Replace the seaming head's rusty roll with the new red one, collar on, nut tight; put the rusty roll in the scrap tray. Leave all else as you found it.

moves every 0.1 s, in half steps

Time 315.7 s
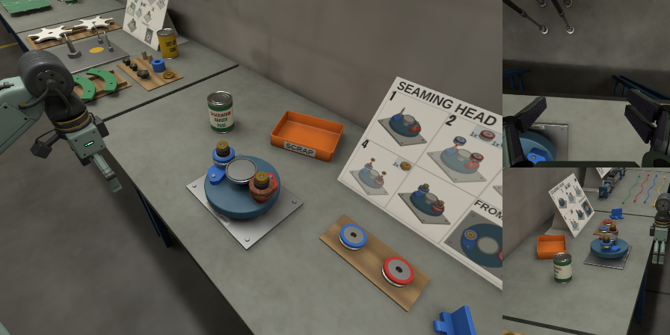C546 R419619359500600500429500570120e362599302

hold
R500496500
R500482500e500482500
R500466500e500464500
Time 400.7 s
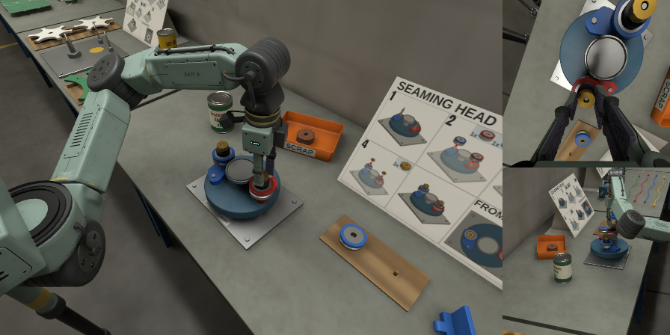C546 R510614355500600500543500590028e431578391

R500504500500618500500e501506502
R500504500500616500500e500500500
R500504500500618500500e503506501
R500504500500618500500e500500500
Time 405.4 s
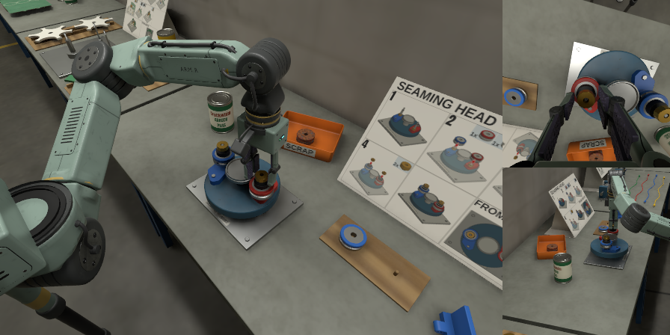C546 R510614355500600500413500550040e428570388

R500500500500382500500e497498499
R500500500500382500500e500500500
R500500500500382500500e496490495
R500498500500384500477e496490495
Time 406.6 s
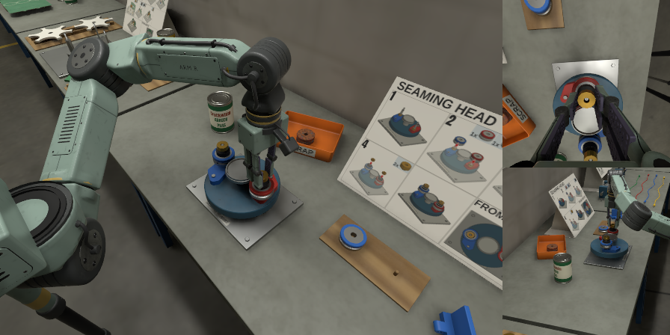C546 R510614355500600500421500439028e428570388

R500500500500610500500
R500500500500618500500e521552520
R500502500500620500500e510524509
R500502500500618500500e496498500
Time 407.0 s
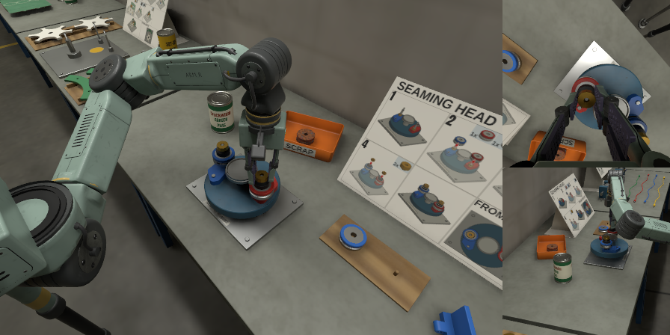C546 R510614355500600500403500525028e432579391

R500502500500616500500e498502501
R498502501500618500500e498502501
R501502502500620500500e499504503
R501502502500618500500e498502501
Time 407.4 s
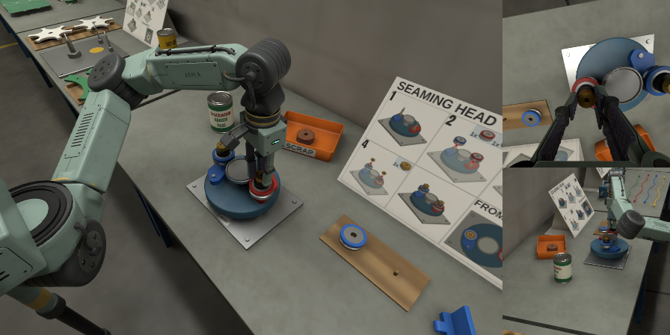C546 R510614355500600500456500590028e431579391

R501502502500618500500e498500501
R501502502500620500500e500502500
R501502502500620500500e497496499
R501502502500620500500e499496498
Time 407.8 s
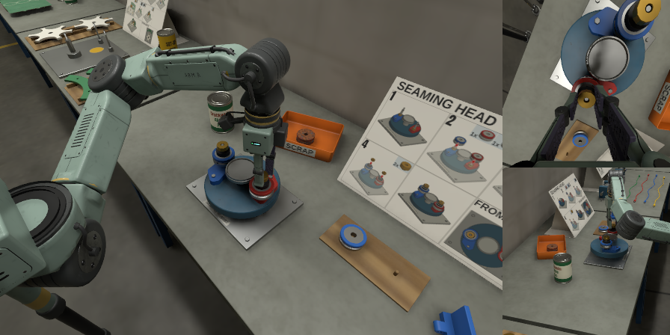C546 R510614355500600500529500596028e431579391

R501502502500618500500e503504501
R501502502500618500500e502502499
R501502502500618500500e502500499
R501502502500620500500e499496498
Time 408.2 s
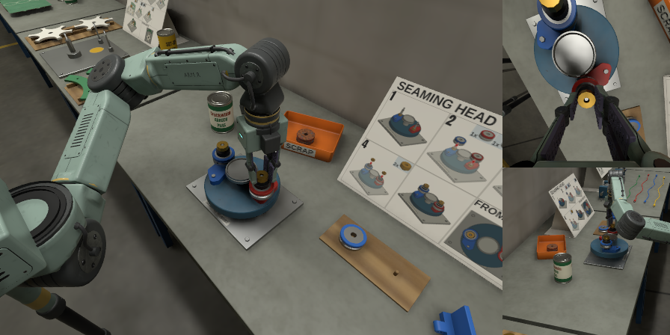C546 R510614355500600500595500530028e431579391

R503502501500618500500e502498499
R502502499500618500500e504504500
R502502499500618500500e502498499
R502502499500620500500e499494498
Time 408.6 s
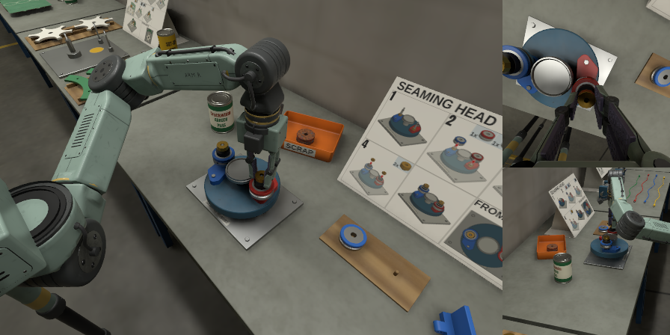C546 R510614355500600500585500447028e431579391

R500502500500618500500e502498499
R500502500500620500500e502500499
R500502500500620500500e504504500
R500502500500618500500
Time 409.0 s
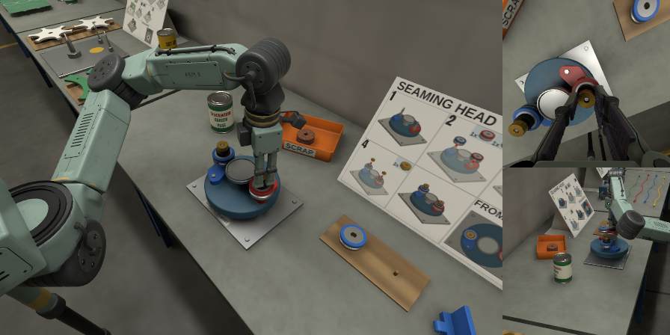C546 R510614355500600500516500401028e431579391

R500502500500582500500e516528507
R500502500500532500500
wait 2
R500502500500500500515
R500502500500500500512
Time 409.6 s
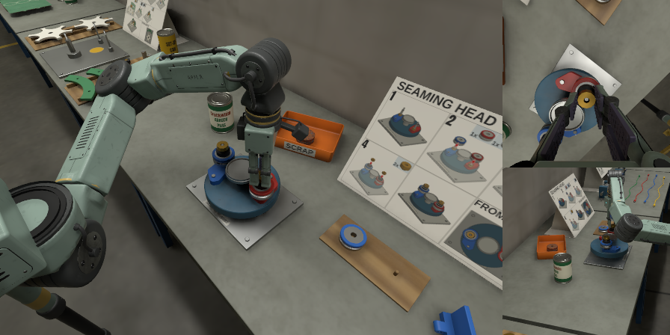C546 R510614355500600500479500402028e433583392

hold
hold
hold
hold
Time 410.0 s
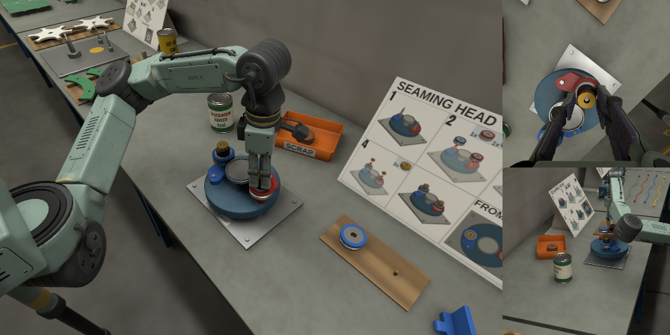C546 R510614355500600500479500402039e433583392

hold
hold
R500498500500482500500
R500498500500438500500e488470492
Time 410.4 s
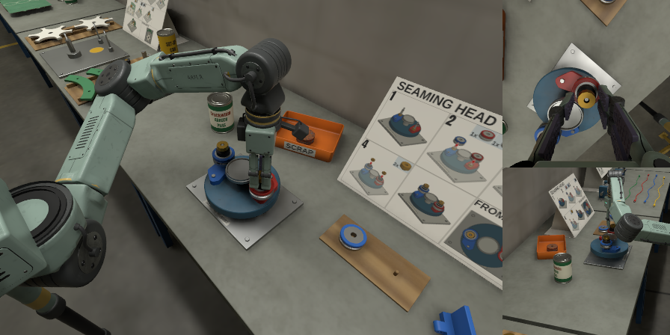C546 R510614355500600500489499401040e433582392

R500500500500400500500
R499500498500384500500e476450483
R500500500500382500500e476444477
R500500500500380500500e485464484
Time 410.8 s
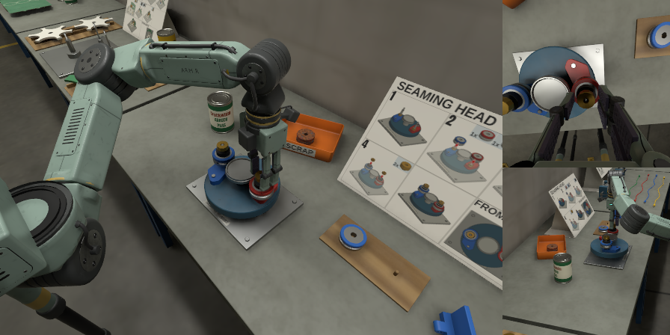C546 R510614355500600500559500419040e428572389

R500500500500384500500e494490496
R500500500500384500500e500498500
R500500500500382500500e501506504
R500500500500380500500e497498499
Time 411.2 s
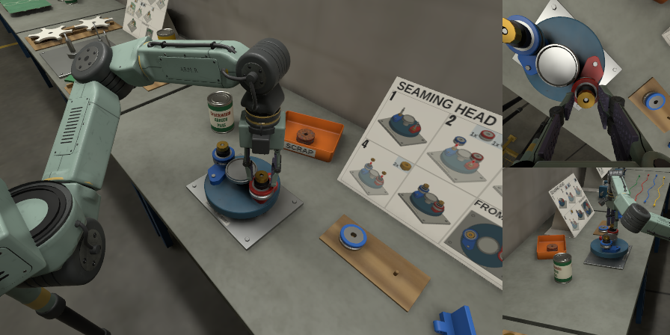C546 R510614355500600500600500502040e428571388

R500500500500380500500e499496498
R500500500500382500500e503502501
R500500500500384500500e501504502
R500500500500382500500e500500500
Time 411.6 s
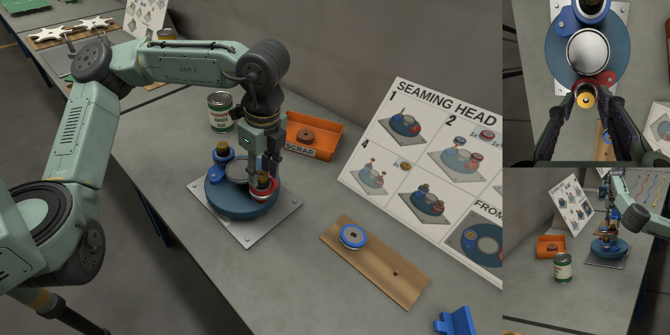C546 R510614355500600500564500577040e428571388

R500500500500382500500e502500499
R500500500500382500500e499496498
R500500500500380500500e500500500
R500500500500380500500e505506502
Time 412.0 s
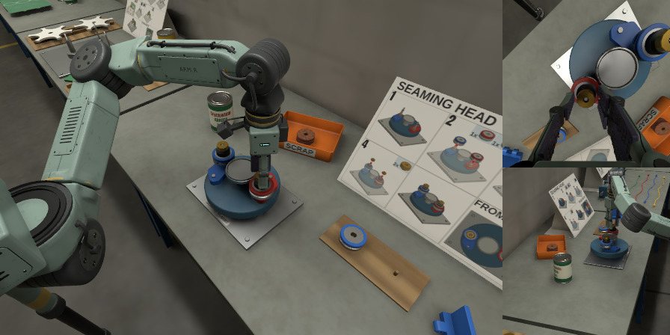C546 R510614355500600500493500600040e428570388

R500500500500382500500e501504502
R500500500500382500500e499498498
R500500500500382500500e499496498
R500500500500384500500e497496499
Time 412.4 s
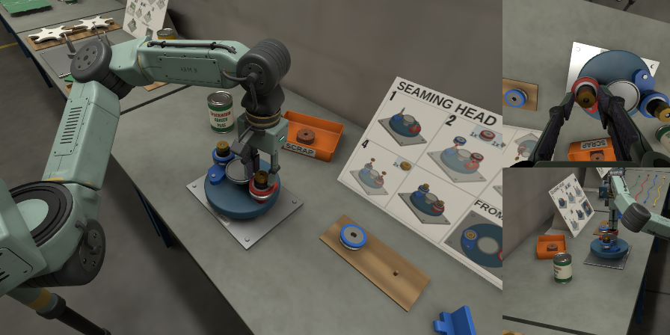C546 R510614355500600500414500551040e428570388

R500500500500382500500e500500500
R500500500500380500500e501508504
R500500500500382500500e497496499
R500500500500382500500e497492497
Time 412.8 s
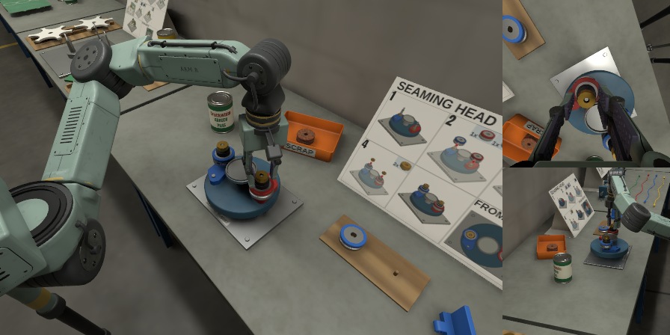C546 R510614355500600500405500468040e428570388

R500500500500400500477e494490496
R500500500500442500500
hold
hold
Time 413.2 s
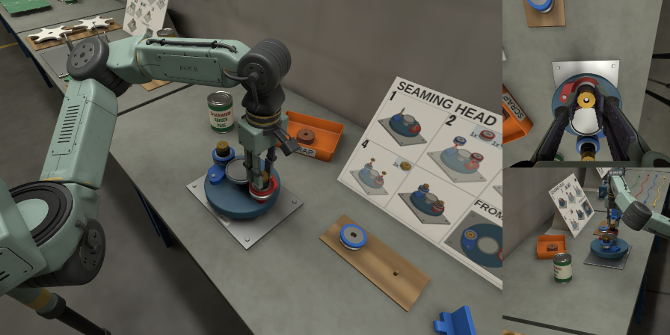C546 R510614355499600500423500436029e427568387

hold
hold
hold
hold
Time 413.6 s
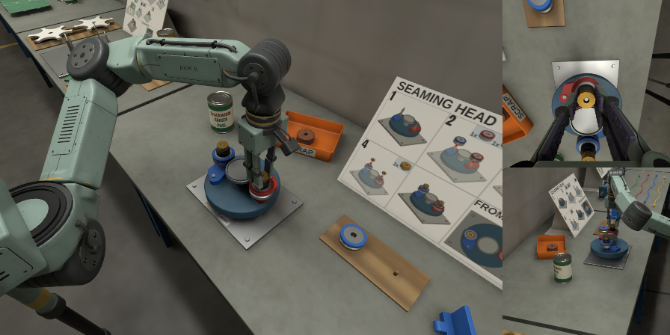C546 R510614355499600500423499436028e427568387

R500500500500518500500
R500500500500562500500
R500500500499600498500
R500500500499616498500
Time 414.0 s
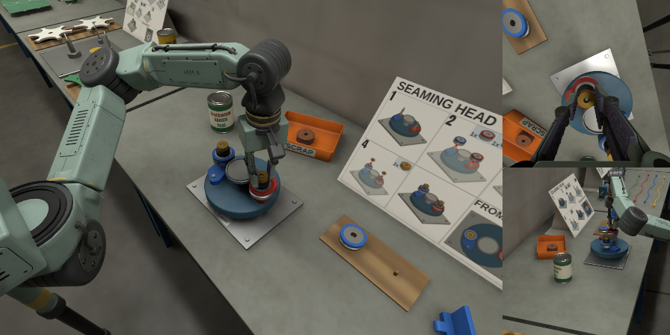C546 R510614355500600500402500481028e430574390

R500500500500620500500e513532512
R500500500500620500500e503510503
R500500500499618498500e496498500
R500500500500620500500e497496499
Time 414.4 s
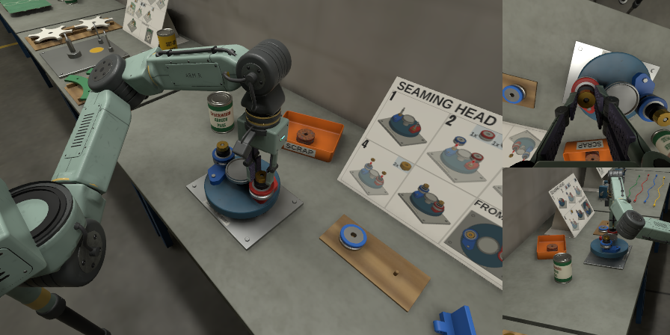C546 R510614355500600500422500563028e431579391

R500500500500618500500e501504502
R500500500500618500500e498502501
R500500500500620500500e501506502
R500500500500618500500e498500501
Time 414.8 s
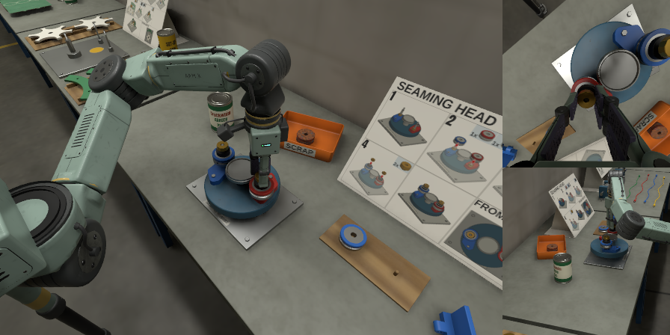C546 R510614355500600500497500600028e432579391

R500500500500618500500e496496500
R500500500500620500500e498500501
R501500502500618500500e497498499
R501500502498618501500e503504501
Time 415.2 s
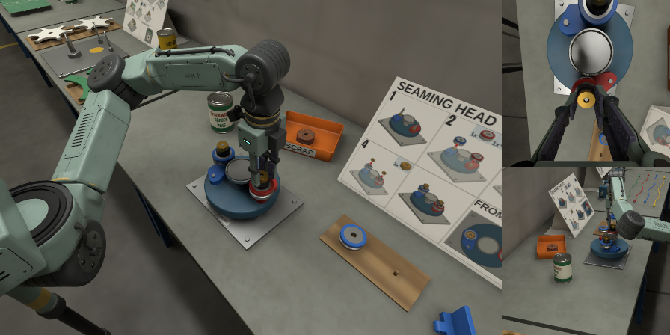C546 R510614355500600500574500567028e431579391

R501500502500618500500e500500500
R501500502500620500500e495492498
R501500502500618500500e502500499
R501500502500620500500e502500499
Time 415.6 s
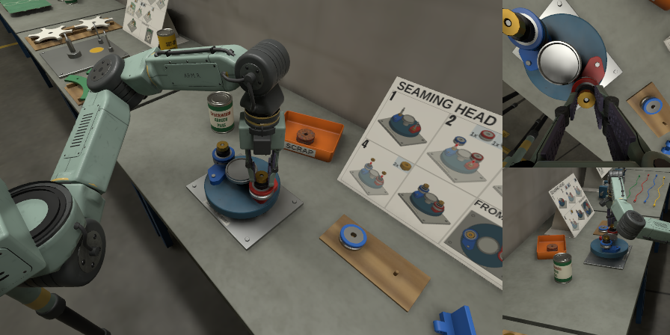C546 R510614355500600500599500487028e431579391

R501500502500618500500e504502500
R501500502501618502500e504502500
R501500502500620500500e504500499
R500500500500618500500e504504500
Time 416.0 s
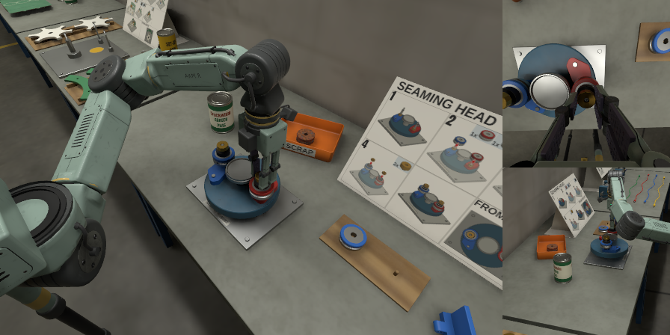C546 R510614355500600500564500423028e431579392

R500500500500622500500e502498499
R500500500500620500500e507508502
R500500500500602500500
R500500500500556500500
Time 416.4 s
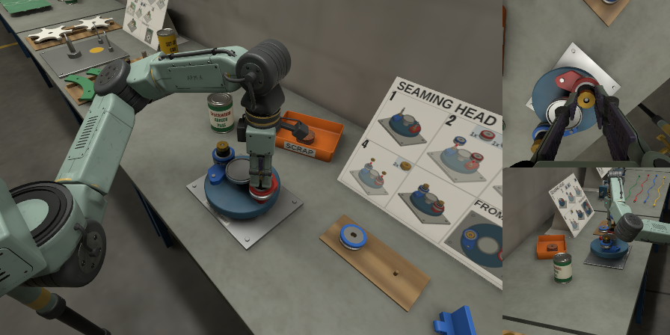C546 R510614355500600500481500402028e433582392

hold
R500500500500502500500
hold
hold
R500500500500500500515
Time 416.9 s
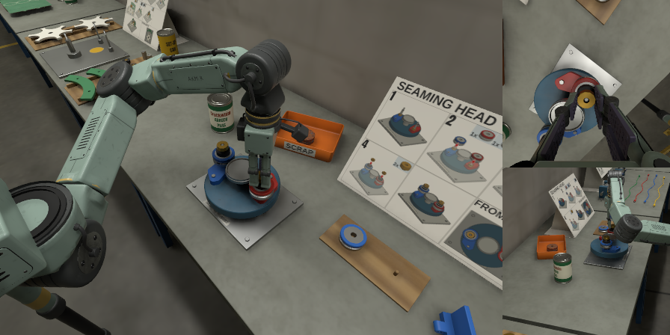C546 R510614355500600500479500402028e433583393

R500500500500500500512
hold
hold
R500500500500482500500e494484496
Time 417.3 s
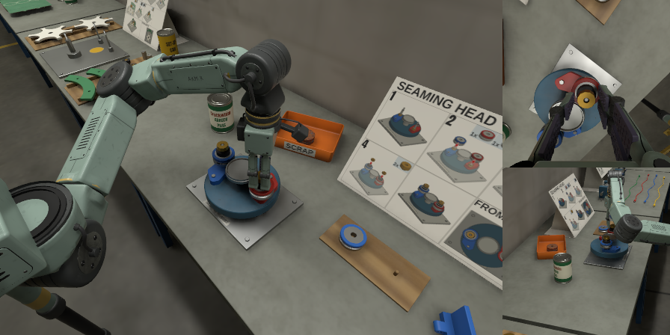C546 R510614355500600500479500402040e433583393

R500500500500438500500
R500500500502400499500e480454486
R500500500500384500500e476446482
R500498500500382500500e474442478
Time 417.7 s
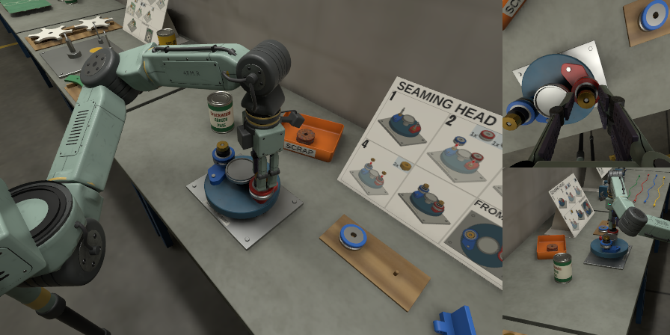C546 R510615355500600500548500412040e430575390

R500498500500380500500e486468486
R500500500500380500500e493488494
R500502500500382500500e498500501
R500500500500382500500e501506504
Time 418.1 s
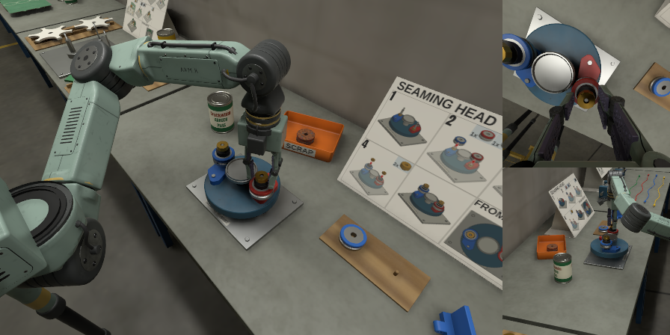C546 R510615355500600500595500469040e428570388

R500498500500380500500e501508504
R500500500500382500500e497498499
R500500500500380500500e499496498
R500500500500380500500e500498500
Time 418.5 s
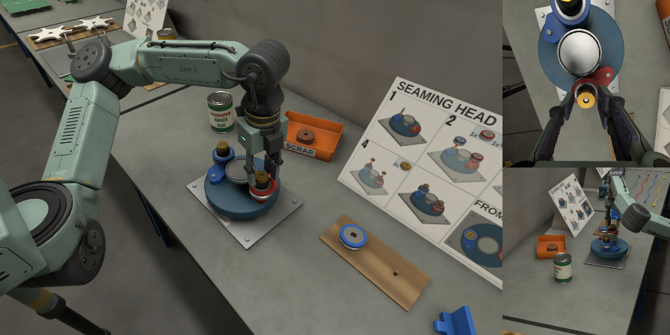C546 R510614355500600500585500553040e428570388

R500500500500384500500e500500500
R500500500500380500500e503506503
R500500500500380500500e499498498
R500500500500380500500e499496498
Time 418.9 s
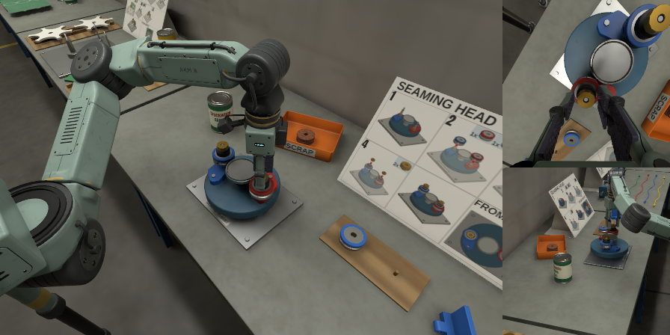C546 R510614355500600500505500600040e428571388

R500500500500382500500e503502501
R500500500500380500500e503504501
R500502500500382500500e500500500
R500500500500384500500e500500500
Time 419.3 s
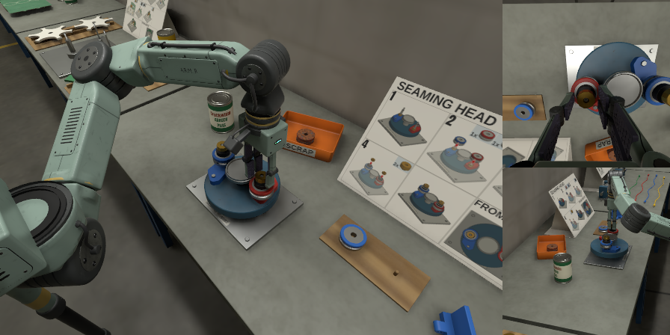C546 R510614355500600500427500569040e428571388

R500500500500380500500e499496498
R500500500500380500500e500500500
R500500500500382500500e503506503
R500500500500382500500e497494497
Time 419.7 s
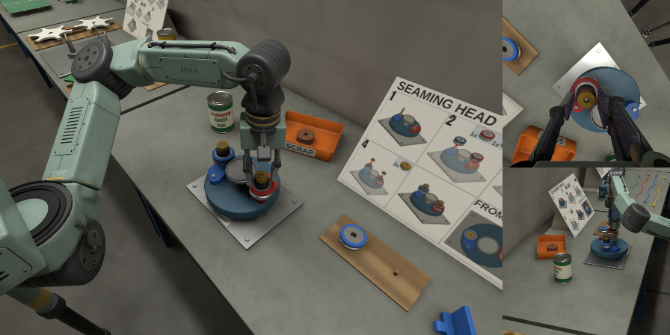C546 R510614355500600500401500489040e428571388

R500500500500380500500e496490495
R500498500500398500477e494490496
R500500500500442500500
hold
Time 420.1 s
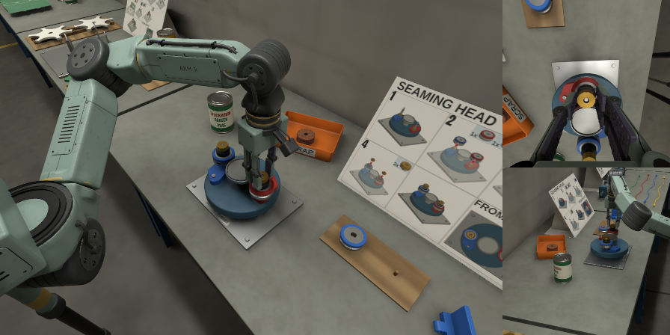C546 R510615355499600500423500436029e427569387

R500500500
hold
hold
hold
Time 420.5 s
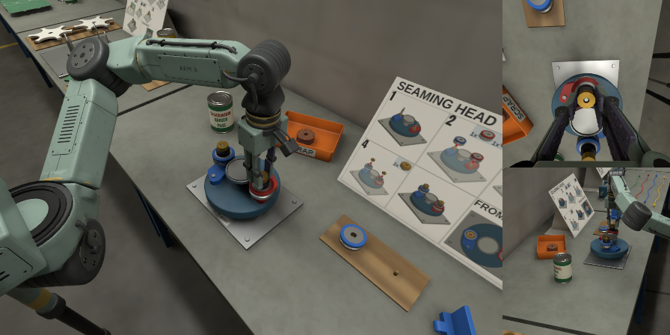C546 R510615355499600500423500437028e427568387

hold
R500500500500518500500
R500500500500562500500
R500500500499600498500
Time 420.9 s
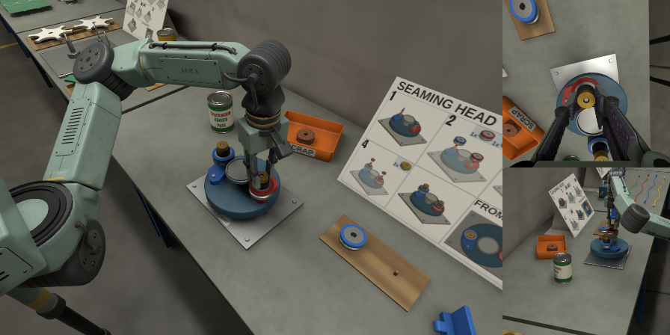C546 R510615355499600500407500462028e428571389

R500500500499616498500
R500500500500616500500e513530510
R500500500500620500500e506514504
R500500500500618500500e498500501
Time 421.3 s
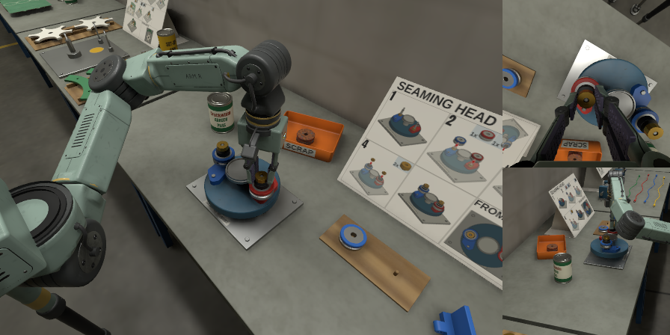C546 R510615355500600500411500545028e432579391

R500500500500620500500e496494500
R500500500500618500500e498500501
R500500500500620500500e497498499
R500500500500620500500e501506502
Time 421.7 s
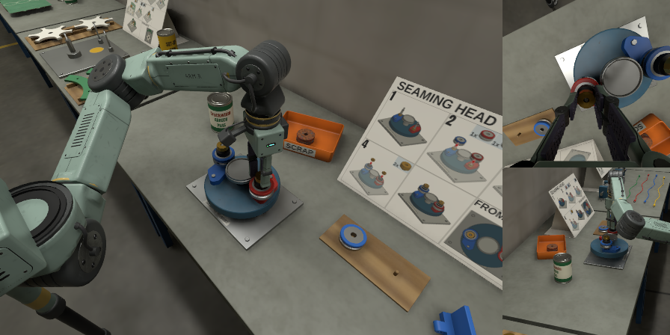C546 R510615355500600500476500597028e431579391

R500500500500616500500e498500501
R500500500500620500500e501504502
R500500500500616500500e500502500
R500500500500618500500e497492497
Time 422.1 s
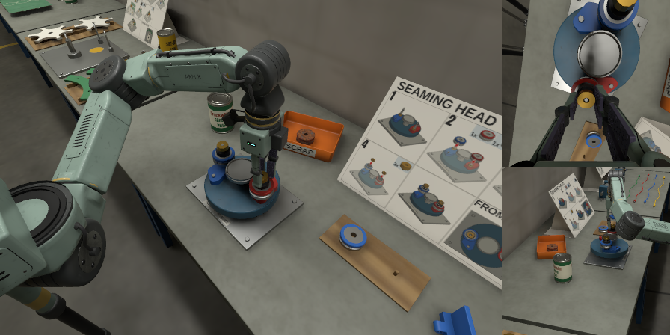C546 R510615355500600500558500581028e431580392

R500500500500620500500e500500500
R501500502500620500500e500500500
R501500502500620500500e502500499
R501500502500618500500e503504501
